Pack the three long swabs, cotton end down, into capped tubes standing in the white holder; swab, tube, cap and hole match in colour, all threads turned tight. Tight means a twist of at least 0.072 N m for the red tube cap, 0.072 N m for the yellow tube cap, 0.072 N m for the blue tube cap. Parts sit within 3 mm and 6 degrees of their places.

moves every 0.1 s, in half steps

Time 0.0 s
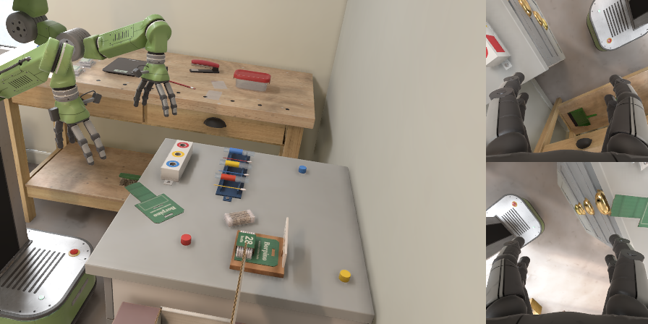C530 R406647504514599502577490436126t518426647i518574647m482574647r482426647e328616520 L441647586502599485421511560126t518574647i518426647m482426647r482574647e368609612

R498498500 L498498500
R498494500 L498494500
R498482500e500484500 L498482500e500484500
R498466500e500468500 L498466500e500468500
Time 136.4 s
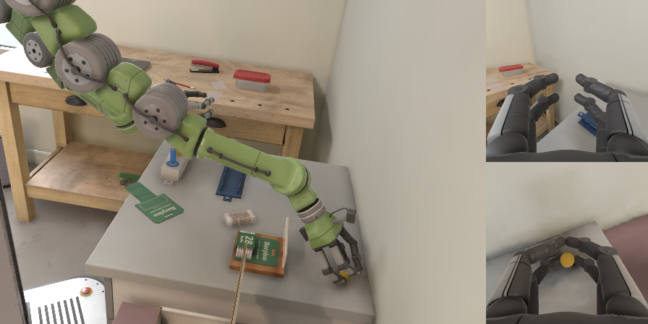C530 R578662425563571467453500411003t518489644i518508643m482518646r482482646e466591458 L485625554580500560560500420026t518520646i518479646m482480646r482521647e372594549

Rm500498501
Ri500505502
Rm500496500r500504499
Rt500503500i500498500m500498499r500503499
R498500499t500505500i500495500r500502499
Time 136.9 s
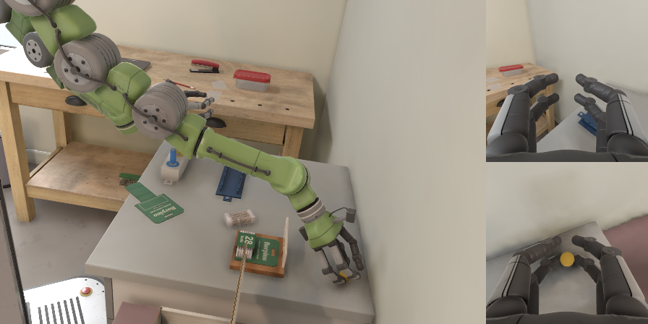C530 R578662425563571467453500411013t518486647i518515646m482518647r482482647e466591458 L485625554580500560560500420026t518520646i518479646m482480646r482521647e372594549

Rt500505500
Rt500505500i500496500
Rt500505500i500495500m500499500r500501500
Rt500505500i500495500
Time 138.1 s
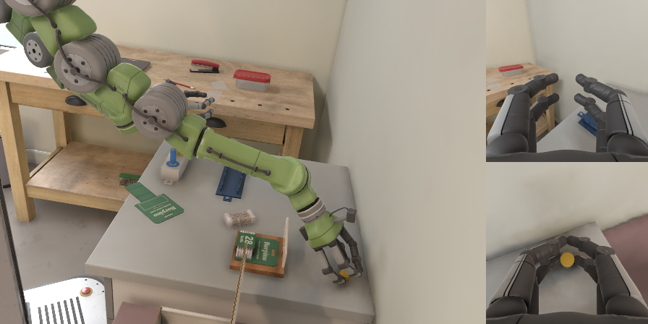C530 R578662425563571467453500411000t518494646i518507646m482518646r482482647e466592458 L485625554580500560560500420026t518520646i518479646m482480646r482521647e372594549

R497494501
hold
hold
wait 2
R496488500
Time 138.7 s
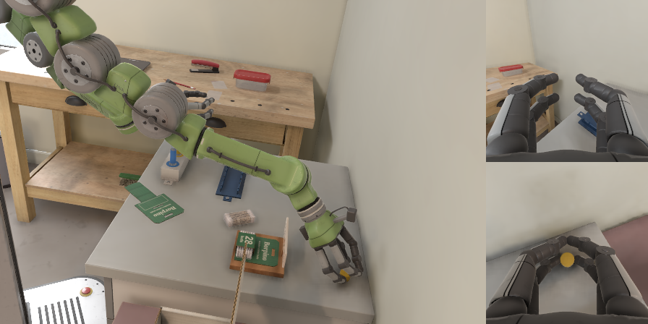C530 R578661425563571467453500411000t518494646i518507646m482518646r482482647e466592458 L485625554580500560560500420026t518520646i518479646m482480646r482521647e372594549

R493474502
R488452502
R488430502
R486412503
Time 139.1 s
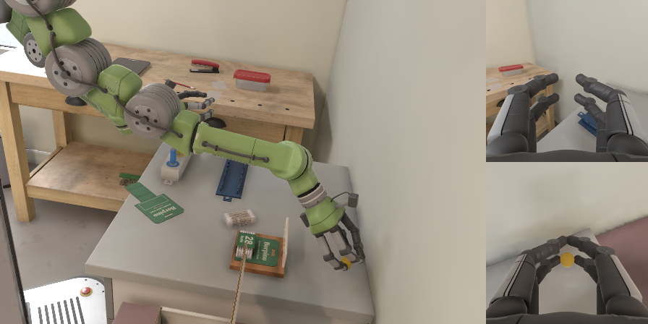C530 R576652426563571467454500411000t518494646i518507646m482518646r482482647e462592458 L485625554580500560560500420026t518520646i518479646m482480646r482521647e372594549

R484402502
R484398502
R484398502
R484398502
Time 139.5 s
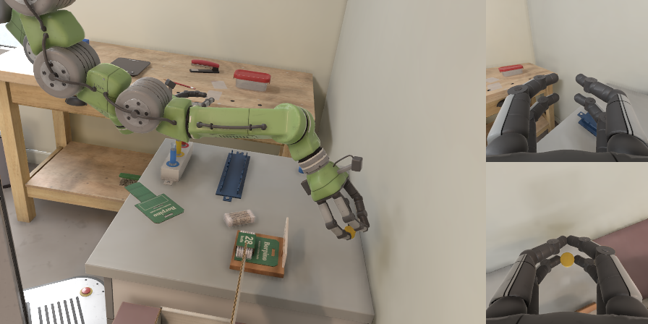C530 R573629426563570468454501411000t518494646i518507646m482518646r482482647e457590459 L485625554580500560560500420026t518520646i518479646m482480646r482521647e372594549

R484398502
R484398502t500502499i500497499
R484400502
R484406502
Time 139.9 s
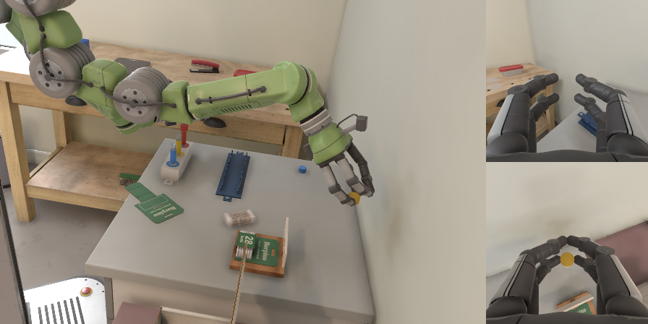C530 R570608427563570468454501411000t518494646i518507646m482518646r482482647e456585459 L485625554580500560560500420026t518520646i518479646m482480646r482521647e372594549

R487420501
R491446501
R493466502
R496482500
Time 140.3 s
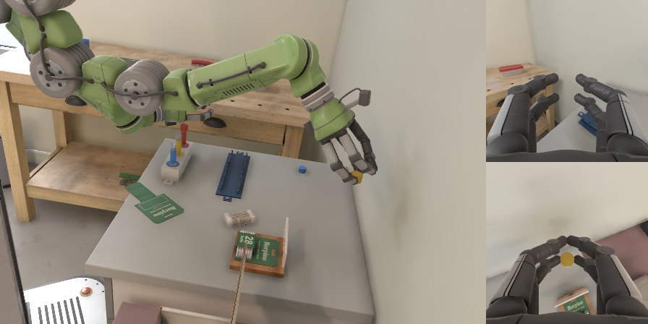C530 R569598427563571467454500411000t518494646i518507646m482518646r482482647e457580459 L485625554580500560560500420026t518520646i518479646m482480646r482521647e372594549

hold
R497498501
hold
B500500499
B498505493
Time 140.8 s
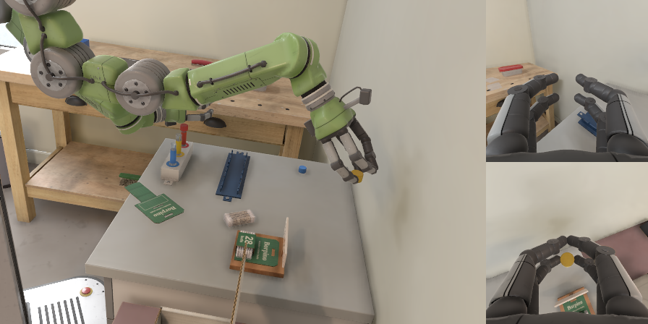C530 R569598426563571467453500412000t518494646i518507646m482518646r482482647e457580459 L485625554580500560560500420026t518520646i518479646m482480646r482521647e372594549

B495513482
B491522468
R489490507498500499500 B487531455
R487490506 B484539444
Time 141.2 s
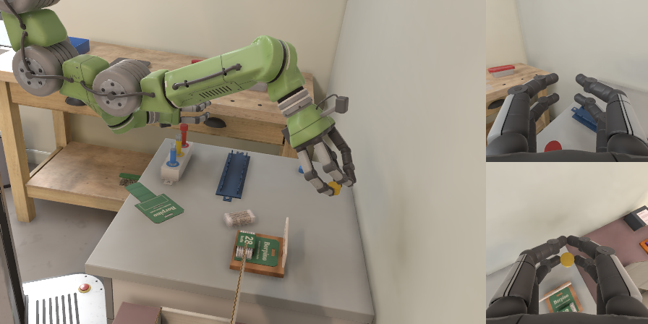C530 R551598412558571460444500417000t518494646i518507646m482518646r482482647e446580457 L482626548586500551551500414026t518520646i518479646m482480646r482521647e369594555

B483545435
B482549429
B481552425
B480553423
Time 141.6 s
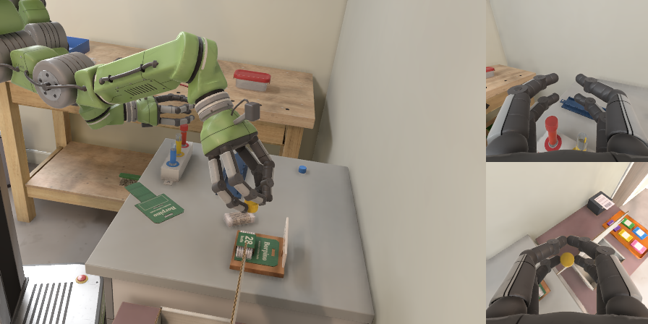C530 R511598391549571449428500431000t518494646i518507646m482518646r482482647e420580457 L472625538595500531531500405026t518520646i518479646m482480646r482521647e364594568

B481552424
B482550429
B483545435
B485539443
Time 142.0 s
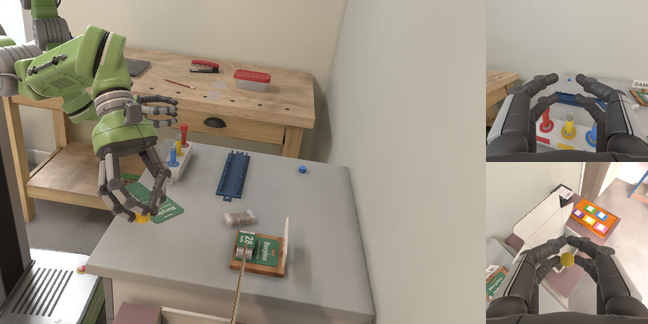C530 R469597380537570440415500447000t518494646i518507646m482518646r482482647e393580462 L461625532599500511511500401026t518520646i518479646m482480646r482521647e362594583

B487532453
B490524466
B494514479
hold
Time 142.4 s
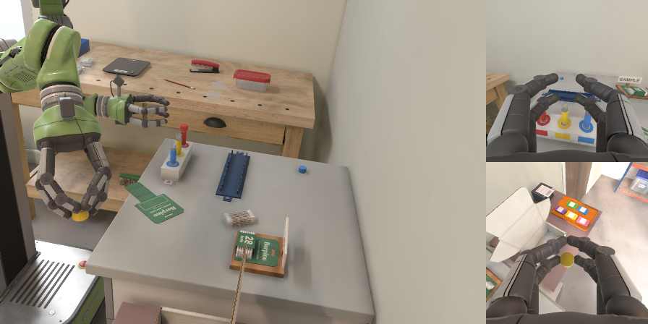C530 R450597378532570436411500455000t518494646i518507646m482518646r482482647e380580467 L456625530600500502502500400026t518520646i518479646m482480646r482521647e362594590

hold
hold
hold
hold
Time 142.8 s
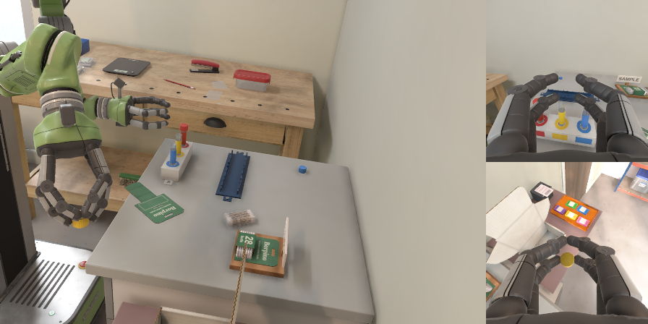C530 R452598375532571437411500455000t518494646i518507646m482518646r482482647e380580467 L457626528600500502502500400026t518520646i518479646m482480646r482521647e362594590

hold
hold
hold
hold
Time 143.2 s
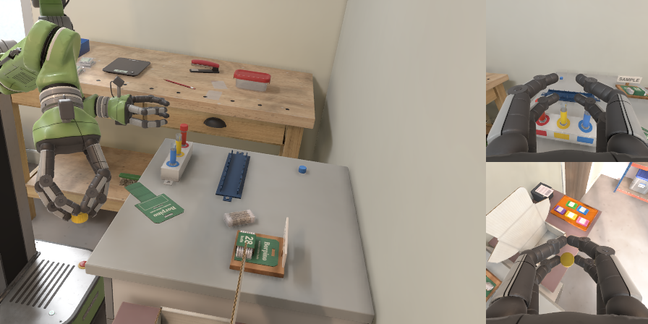C530 R451597377532570437411500455000t518494646i518507646m482518646r482482647e379580467 L457625529600500502502500400026t518520646i518479646m482480646r482521647e362594590

hold
hold
hold
hold
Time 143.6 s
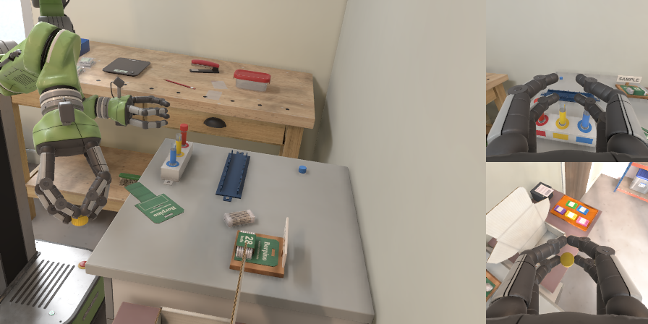C530 R451598376532571437411500455000t518494646i518507646m482518646r482482647e379580467 L457625528600500502502500400026t518520646i518479646m482480646r482521647e362594590

R498494517502494501500 L498510507
R501496531505488503500 L500528506
R507498552507480502500 L500556506
R511504578507474504500 L500578506
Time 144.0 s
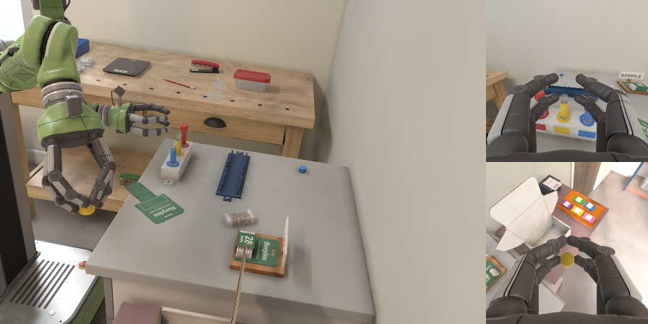C530 R452598385537573443416500445000t518494646i518507646m482518646r482482647e378580469 L457634529600500502502500400026t518520646i518479646m482480646r482521647e363597589

R515506601508472506500 L500590506500498500500
R516512615508474506500 L500586506
R518516623508478506500 L500564506
R517518626508480506500 L497538505
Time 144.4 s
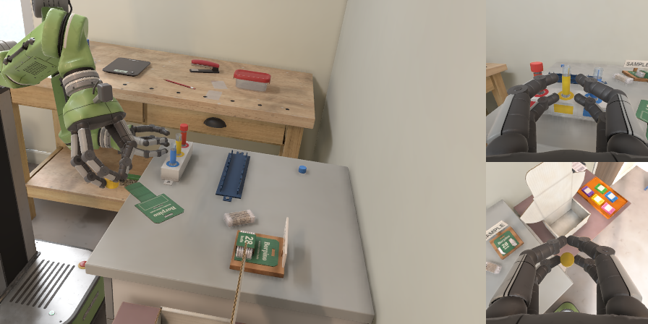C530 R457601409543578454427499431000t518494646i518507646m482518646r482482647e374584479 L457650530600499503503500400026t518520646i518479646m482480646r482521647e366603583

R517518626507482504500 L497516503
R516518624507482504500 L499506502
R516520624505484505500
R516522624505484505500
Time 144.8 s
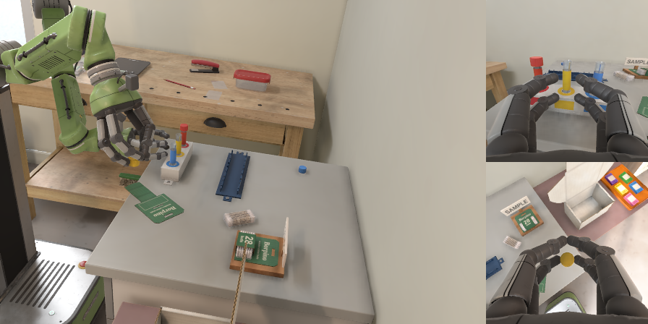C530 R460606435545581462436500423000t518494646i518507646m482518646r482482647e370587489 L457652530600499503503500400026t518520646i518479646m482480646r482521647e367604582

R516524624505484505500
R518522623505484505500
R516524622503484505500
R516524622503484505500
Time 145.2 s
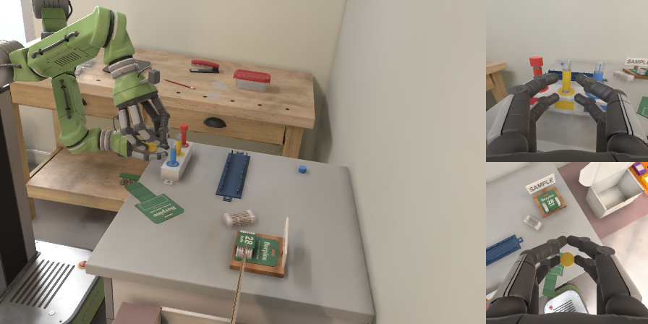C530 R464611461546583470446499416000t518494646i518507646m482518646r482482647e367590497 L457652530600500503503500400026t518520646i518479646m482480646r482521647e367604582

R516526622505484505500
R516526622505484505500e502500524
R516528622505484505500e506500523
R518528621503484505500e512502524
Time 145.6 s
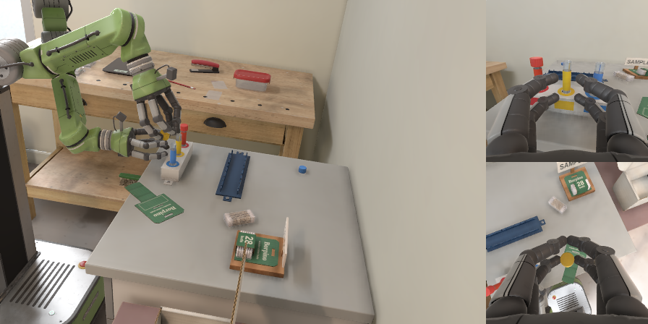C530 R468617487545586477455500410000t518494646i518507646m482518646r482482647e367590502 L457652530600500503503500400026t518520646i518479646m482480646r482521647e367603581

R517530619503482505500e516502525
R515532620503480505500e518500524
R515534620506478507500
R516538615504476509500
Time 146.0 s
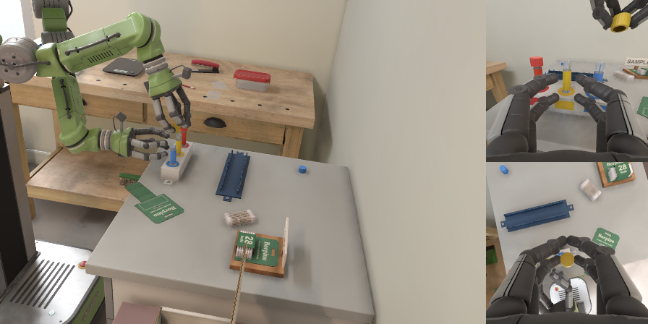C530 R472625513543589486469500405000t518494646i518507646m482518646r482482647e371590508 L457652530600500503503500400026t518520646i518479646m482480646r482521647e367603581

R515540601504474509500
R512538583504474509500
R508530556504480507500
R502518533503486503500
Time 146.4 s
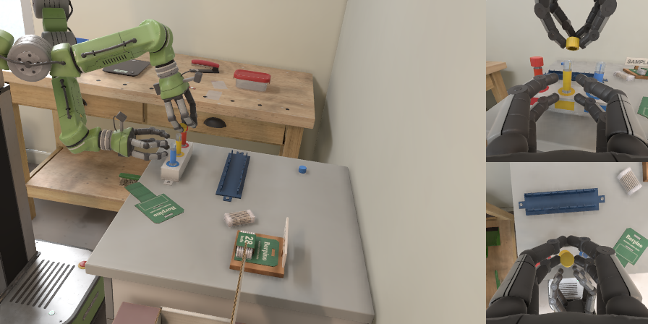C530 R474632529539592494484500401000t518494646i518507646m482518646r482482647e376590513 L458652531600500503503500400026t518520646i518479646m482480646r482521647e367603582

R499510515502492501500
R499502504
hold
hold
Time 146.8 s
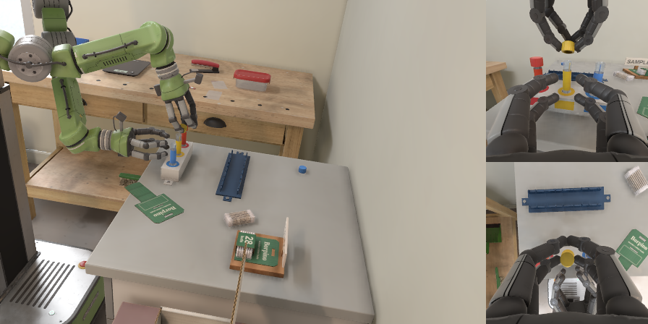C530 R475633530539592495487501401000t518494646i518507646m482518646r482482647e377591513 L457652530600500503503500400026t518520646i518479646m482480646r482521647e367603582

hold
hold
hold
L498498499
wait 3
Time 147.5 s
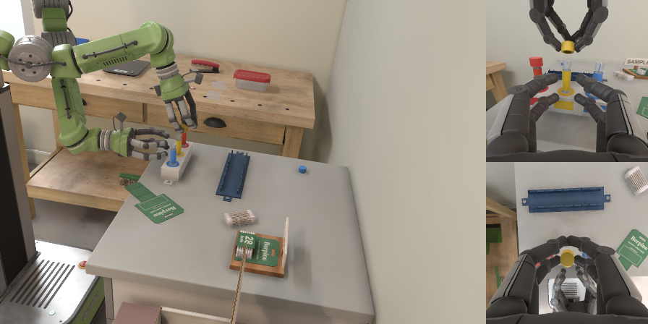C530 R475633530539592495487501401000t518494646i518507646m482518646r482482647e377591513 L457652530600500503503500400026t518520646i518479646m482480646r482521647e367603581

R496502501500498500500
R494506501 L502500501
R494508501 L506500500
R494506501 L511498501
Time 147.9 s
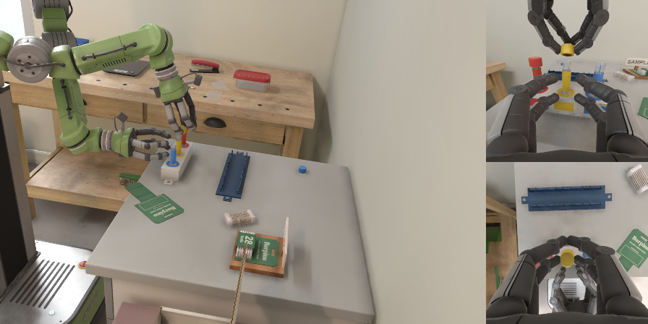C530 R474635530539592496488501401000t518494646i518507646m482518646r482482647e376591513 L459652530600500503503500400026t518520646i518479646m482480646r482521647e367603581

R496506501 L513498501
R496508501 L515500502
R496508501 L515500502
R498506500 L515498502
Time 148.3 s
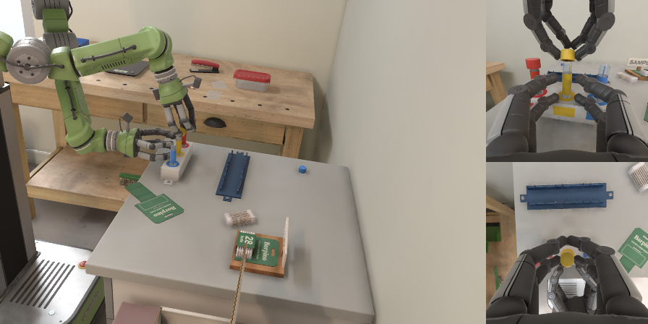C530 R474636530539592496488501401000t518494646i518507646m482518646r482482647e376592513 L462652531600500503503500400026t518520646i518479646m482480646r482521647e369604580

R496502501 L515498501
R494500500 L515500501
R492498500 L515498502
R492498502 L513498501
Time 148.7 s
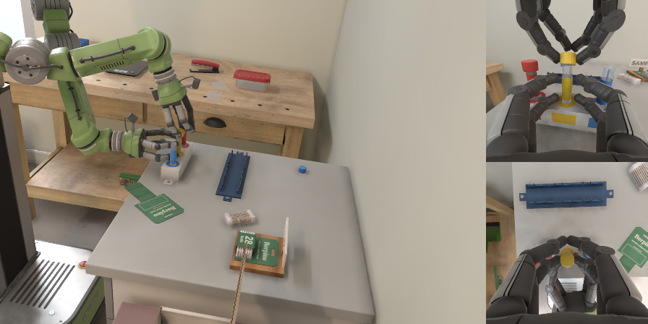C530 R473637530539592496488501401000t518494646i518507646m482518646r482482647e375592513 L466652531600499503503500400026t518520646i518479646m482480646r482521647e370604579

R490498502499500496500 L506498500
R490498502498500490500 L502500501
R490500500498500482500 L500498502
R490498500497500472500
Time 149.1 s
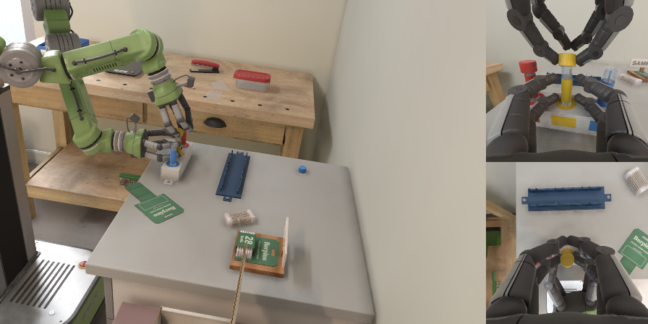C530 R472637531545589495488500401000t518494646i518507646m482518646r482482647e370595512 L467652531600500503503500400026t518520646i518479646m482480646r482521647e371604579

R488500503496500468500
R488500503496500466500
R490500500496500468500
R492502502497500472500
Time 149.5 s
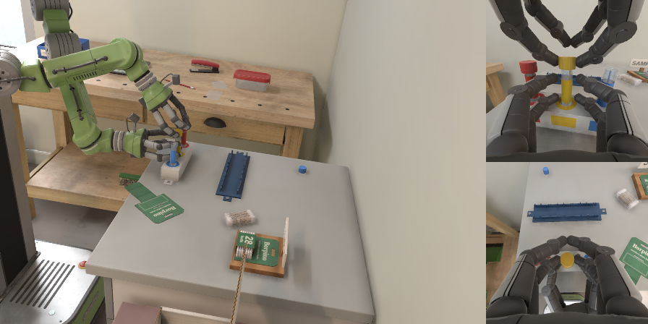C530 R470636531567574492488501401000t518494646i518507646m482518646r482482647e358601509 L467652531600500503503500400026t518520646i518479646m482480646r482521647e371604579

R496502501498500484500
hold
R498498500
hold
